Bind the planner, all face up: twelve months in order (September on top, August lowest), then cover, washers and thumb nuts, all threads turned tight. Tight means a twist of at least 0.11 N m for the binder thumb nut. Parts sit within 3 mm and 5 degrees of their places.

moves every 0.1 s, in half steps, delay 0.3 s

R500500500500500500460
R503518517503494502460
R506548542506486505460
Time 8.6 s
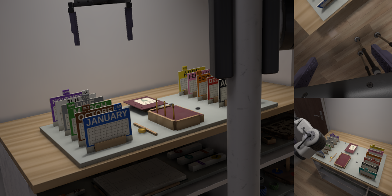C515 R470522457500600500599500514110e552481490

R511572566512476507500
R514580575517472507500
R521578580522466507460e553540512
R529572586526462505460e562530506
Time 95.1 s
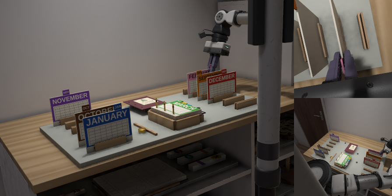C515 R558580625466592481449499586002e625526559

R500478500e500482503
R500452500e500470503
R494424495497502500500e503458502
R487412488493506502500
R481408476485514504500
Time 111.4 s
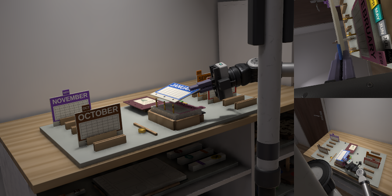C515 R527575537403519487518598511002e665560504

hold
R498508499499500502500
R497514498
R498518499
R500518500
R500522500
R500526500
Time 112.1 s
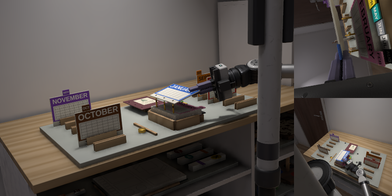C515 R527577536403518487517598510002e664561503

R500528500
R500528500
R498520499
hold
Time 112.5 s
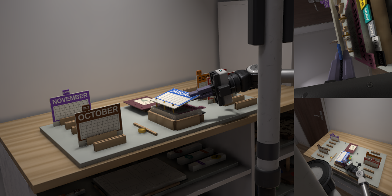C515 R526581536403518487517598510002e663564502

hold
hold
R500498500500500500510
hold
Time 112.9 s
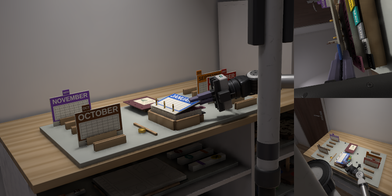C515 R526585536403518487517598510002e662566500

R500500500
hold
hold
hold
hold
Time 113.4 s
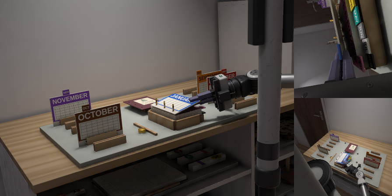C515 R526585536403519487517598510002e662566500

hold
R524496498
R545492496
R562486496
R562484496503496500500
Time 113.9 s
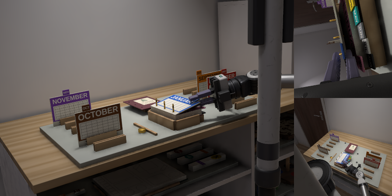C515 R527585536403518487517598510012e662566500

R560480507512488497500e523472479
R550476520519482494520e514472511
R540476530525476493500e507476535
R534478535528474493500e500480547
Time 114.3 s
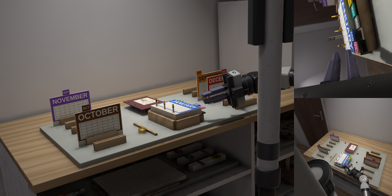C515 R539582535403519486518598512012e667563491

R530482537530472493500e497480555
R527484537530472493500e496478556
R526484539530472493500e493476557
R526486542529474494500e493474557
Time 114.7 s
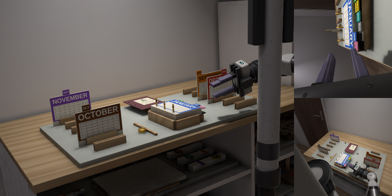C515 R547577541407528474519593532032e669558495

R526486542530474493500
R525488543530474493500
R524488542530474493500
R525490543530474493500
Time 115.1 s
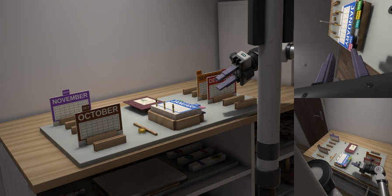C515 R552574549415538464514583554032e668553507

R525488543530474493500
R527488545530472493500
R526490546530472493500e487460545
R526492546532474491500
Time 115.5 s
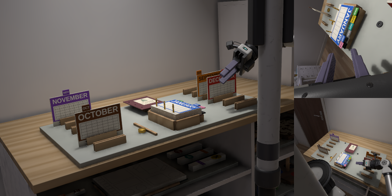C515 R558572558424551459506568573032e665547517

R526492546532474491500
R526490546530474493500
R526490549529474491500
R526492549529474491500
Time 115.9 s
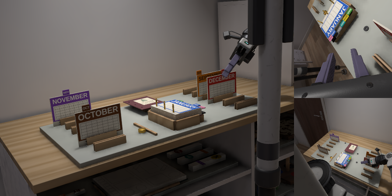C515 R563570567436564458494551586032e663539526

R526492549530474493500e487462528
R525494551530472493500
R526494552532472491500
R526494552532474491500
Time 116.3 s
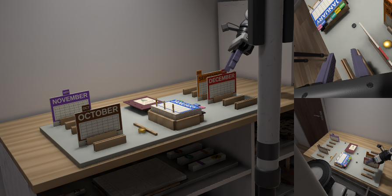C515 R568568577447576462480533592032e660533533

R527494555532474491500
R527496555529474491500
R526500556525476493500e488476516
R524504555522482494500
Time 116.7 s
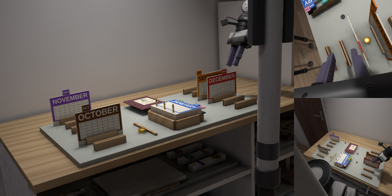C515 R573566588458586470463514592032e657527537

R518510543514488495500
R510514527507494498500
R503512512
hold
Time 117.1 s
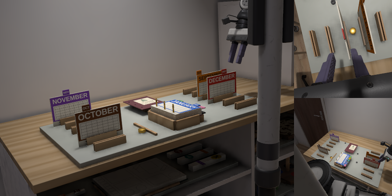C515 R578566599466592479450501587032e654523541

hold
hold
hold
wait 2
R495510496500500500497
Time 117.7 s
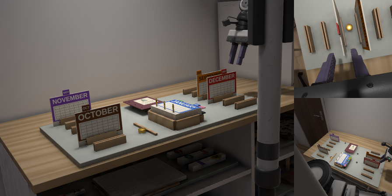C515 R579568601467592480449500586032e653523542

R490524493
R486542489500502500500
R481550489e502522494
R481548489502500501500
R486538492
R492522494
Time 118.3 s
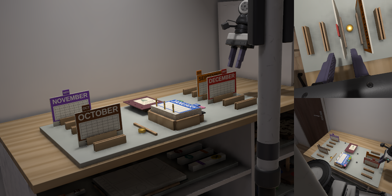C515 R577573600467592480449500586029e653526542

R497508498
hold
hold
R500500500500500500470
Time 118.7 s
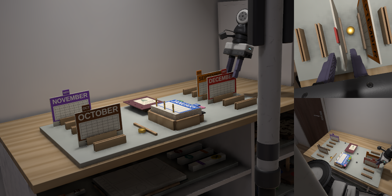C515 R574580598466592481449499586029e653530541

hold
hold
hold
hold
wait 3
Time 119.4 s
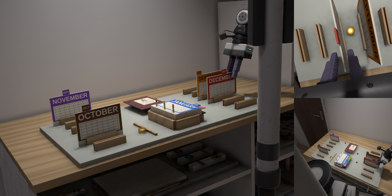C515 R574581598466592481449499586013e653530541

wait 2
R500478500
R500454500
R497430498497504500500e501464506
R491422488492506501500e501462506
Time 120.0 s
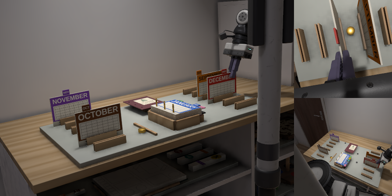C515 R574580598466592481449499586002e653530541

R484428478485514504500e499470504
R477442468477520508500e503484500
R471458461471526509500e502496497
R468470456470526507500
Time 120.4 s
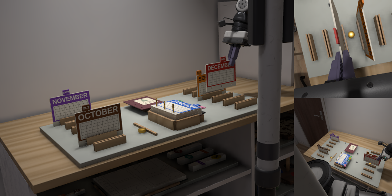C515 R573567597465591479452502588002e653524542

R466478452470526507500
R464484454470526510500
R464490454470526510500
R464494454468526509500e511522486
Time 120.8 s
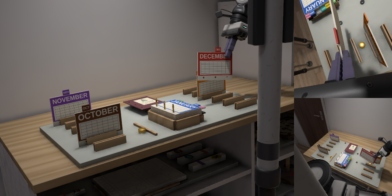C515 R567559588456584469467517593002e653522542

R464496454470526507500e512520484
R464500454470526507500e513524479
R464502454471526509500
R466504455471526509500
